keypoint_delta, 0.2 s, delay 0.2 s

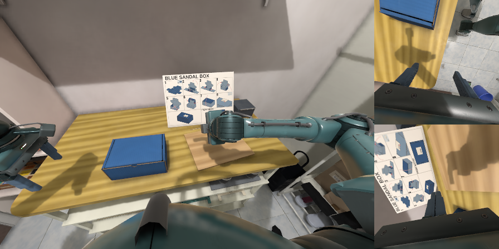R 84 357 379, -11 68 73, 10 74 -67, 0. L -409 341 179, 0 100 0, 17 0 -99, 86. Base. Head -11 42. Camera 528, 0 67 74, 100 0 0

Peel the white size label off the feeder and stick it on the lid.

R388501478500504496500503496 L500500500
